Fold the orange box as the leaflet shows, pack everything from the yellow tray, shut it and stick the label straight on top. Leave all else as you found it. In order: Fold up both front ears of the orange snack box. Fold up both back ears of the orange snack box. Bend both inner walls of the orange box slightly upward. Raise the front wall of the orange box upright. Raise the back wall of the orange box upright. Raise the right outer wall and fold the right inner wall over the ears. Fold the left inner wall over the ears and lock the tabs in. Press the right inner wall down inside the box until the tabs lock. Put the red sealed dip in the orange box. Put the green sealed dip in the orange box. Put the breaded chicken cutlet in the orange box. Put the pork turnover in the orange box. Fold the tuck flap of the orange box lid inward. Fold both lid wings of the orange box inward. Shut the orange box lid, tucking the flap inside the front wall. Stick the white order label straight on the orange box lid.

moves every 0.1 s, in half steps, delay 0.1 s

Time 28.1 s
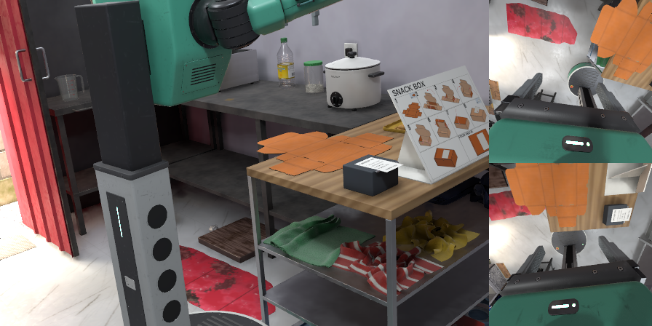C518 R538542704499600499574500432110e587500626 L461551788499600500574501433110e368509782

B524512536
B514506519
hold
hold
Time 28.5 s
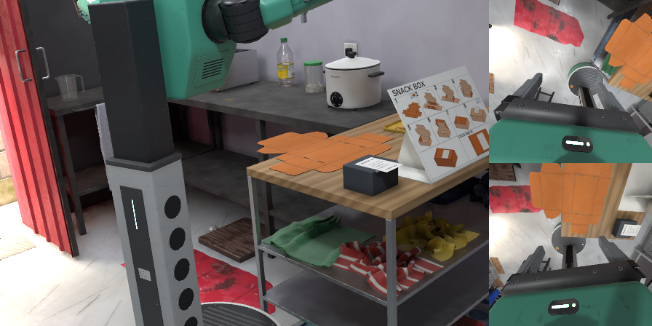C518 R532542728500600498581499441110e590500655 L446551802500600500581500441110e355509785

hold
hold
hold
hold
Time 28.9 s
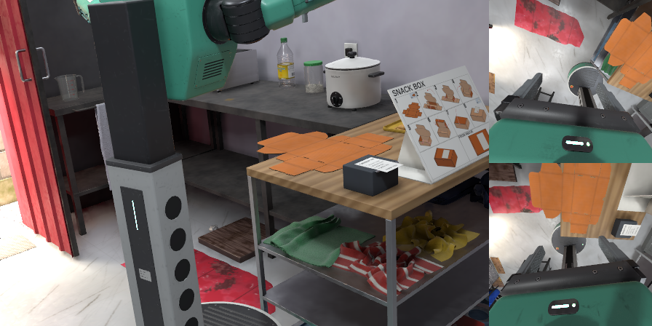C518 R533541725499600499581500441110e590500655 L446550800500600501581501441110e356509785

hold
hold
hold
hold
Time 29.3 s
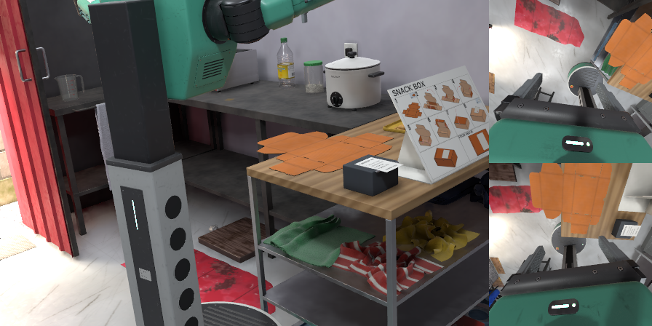C518 R533541727500600499581500441110e590500655 L446550801500600500581501441110e356509785

hold
R497502498501502503500
R491502496499504509500
R483502493498508513500e502502497
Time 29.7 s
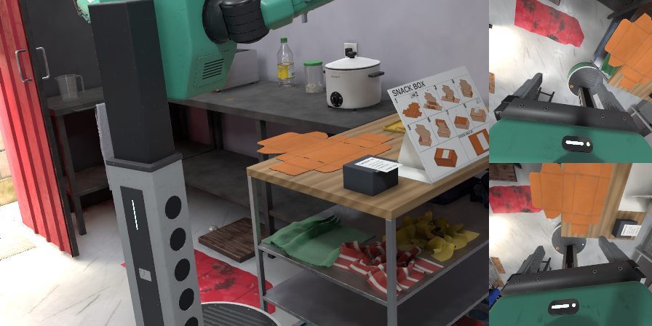C518 R532542726499600499580500440110e590500655 L446550801500600500581501441110e356509785

R476504493497510519500e502498494
R470504492495514526500e503502492
R464502493494518530500e505506489
R457500495493524536500e506508487
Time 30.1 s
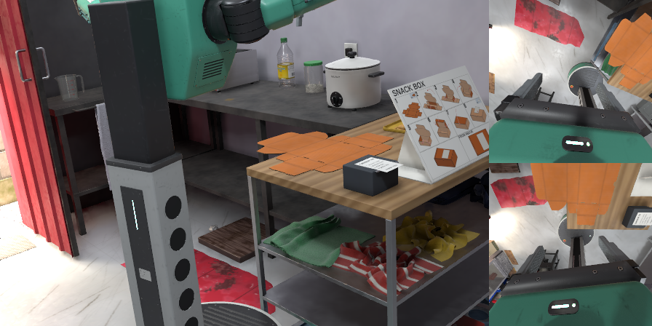C518 R527543726485599497575510434110e591500653 L446550801500600500581501441110e356509785

R452494497491528542500e508506481
R450486500489532548500e508508481
R449476504487538552500e509512480
R453466512482544555500e509514480
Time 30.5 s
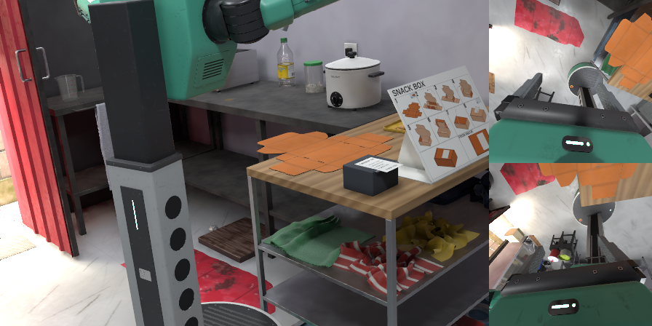C518 R516541726450587497550525417110e593502648 L446550801500600500581501441110e356509785

R459458521477550559500e508510477
R469448532475556563500e508510474
R483440544471560565500e508512474
R504436555466564569500e507512476
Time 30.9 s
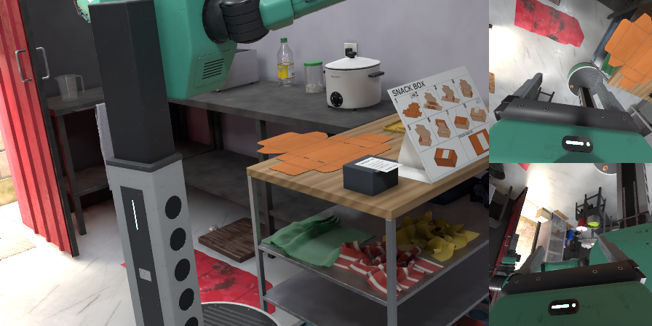C518 R508533731422562507509522403110e594503644 L446550801500600500581501441110e356509785

R526436566462566571500e507510471
R554440574458570573500e507514471
R580450582453572574500e508518470
R606468586452574576500e506516473
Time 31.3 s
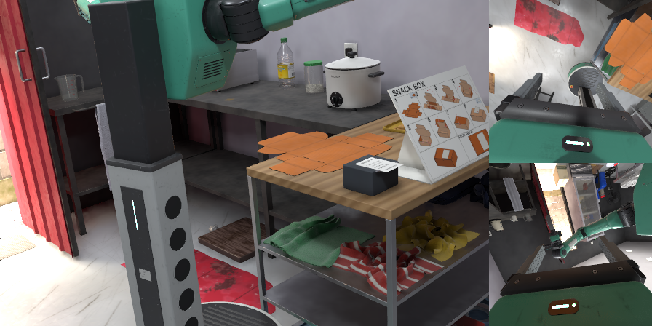C518 R513519746411523538458483411110e596505637 L446550801500600500581501441110e356509785

R630488590452578576500e504514479
R650512593451580573500e503512492
R662540589452582569500e501510506
R665566577452580561500e501512513
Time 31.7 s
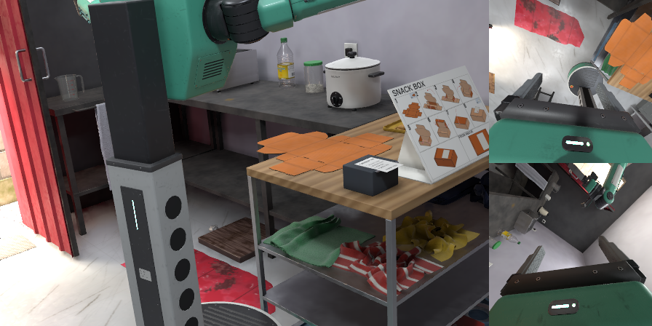C518 R541517766439503579445427460110e597507632 L447550801500600500581501441110e356509785

R661590555449578555500e499508519
R652608528447576551500e498506521
R637620500443572549500e498506521
R618630475442568548500e499510523
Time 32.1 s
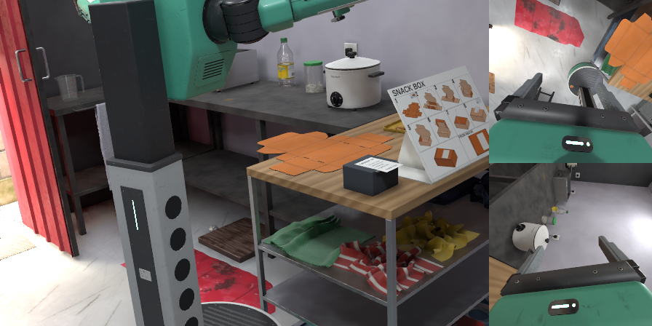C518 R576536779488523597476405520110e597508635 L447550801500600500581501441110e356509785

R596634454441564545500
R574630436442558543500
R550616425444552540500
R530602419445546535500
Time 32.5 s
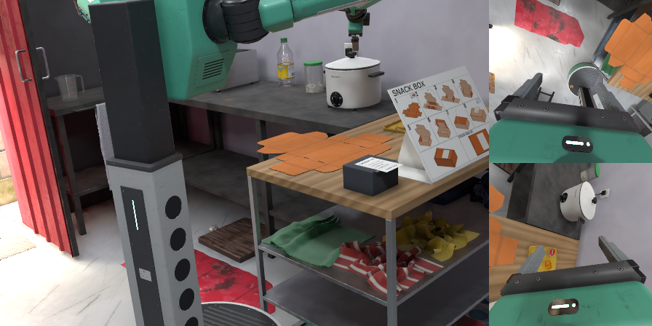C518 R598565771515564575527424559110e597509638 L447550801500600501581501441110e356509785

R513584420447540532500
R499568422449532529500
R489552430453526526500
R485538437457522524500e493500532
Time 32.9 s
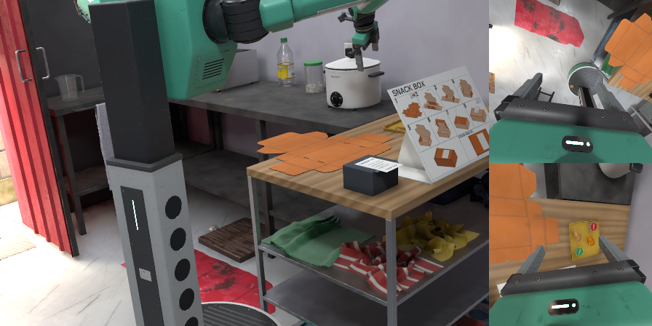C518 R602585754514591539561462569110e596510642 L447550801500600500581501441110e356509785

R480528443461518522500e493498529
R477516451468514519500e494500527
R478510457472510517500
R483504464477508513500
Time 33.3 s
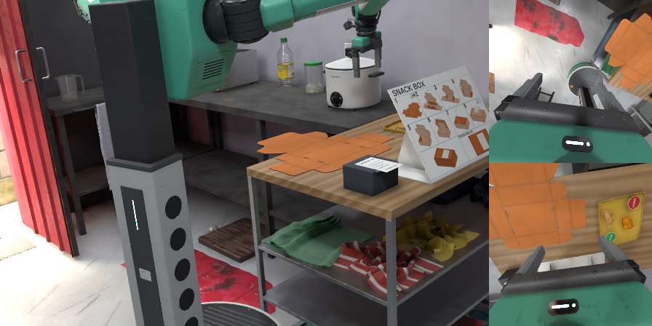C518 R598592741501600509575493566110e595510646 L447550801500600500581501441110e356509785

R483504472482506512500
R487500479486506510500
R493498486491504506500
R496498492
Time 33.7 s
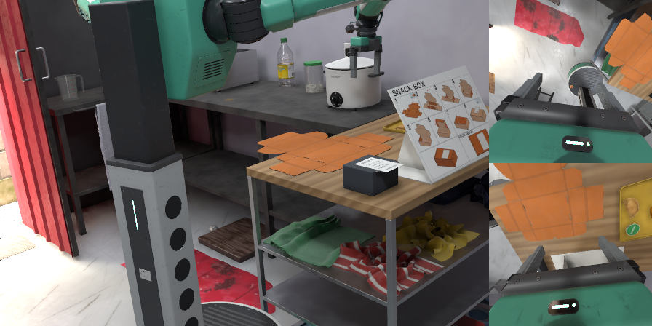C518 R595593735492600495578510562110e595511648 L447550801500600500581501441110e356509785

hold
hold
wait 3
R499496497
hold
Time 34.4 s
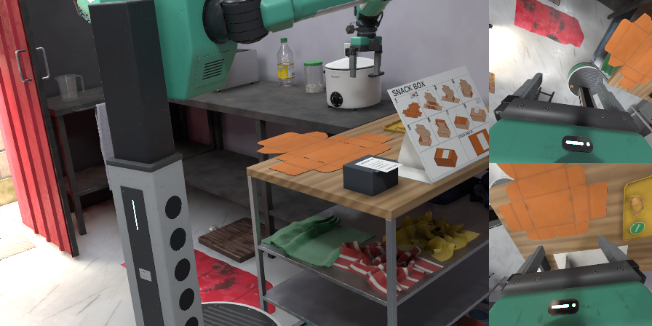C518 R595593735491599493578511561110e595511648 L447550801500600500581501441110e356509785

hold
hold
R499498497500500500460 L511508483501506498486
R499498497500500500460 L526520469501514496500
R499498497500500500460 L539528456501520496500
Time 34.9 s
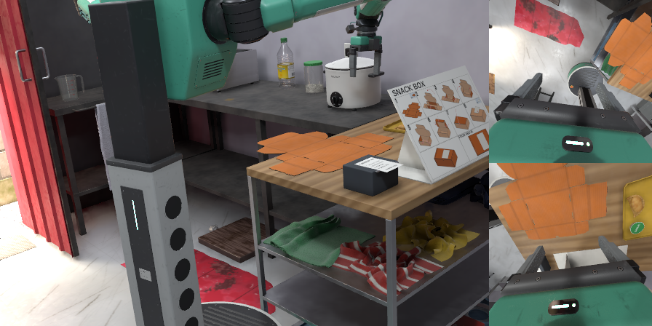C518 R595592735491599493578511561104e595511648 L447551800500600501580500440104e356509786

R499500497500500500463 L547534447502526494500
L557542437503530492500
L561546430503532492500e547506520
L565548428501534491500e559506520
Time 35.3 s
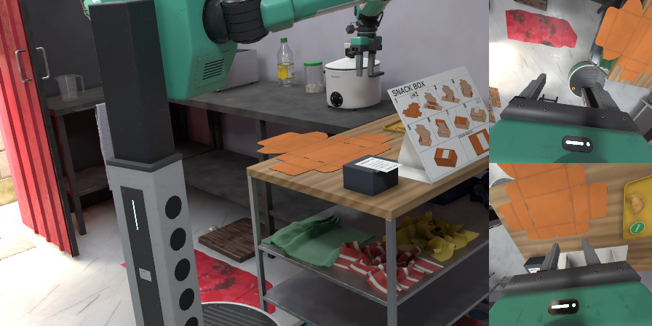C518 R595593734491599493578512561045e595511648 L458559789504600502567498426096e363511789

L565548428501536491500e562508520
L563548427502534489500
L562546429502534489500
L562548429501534491500
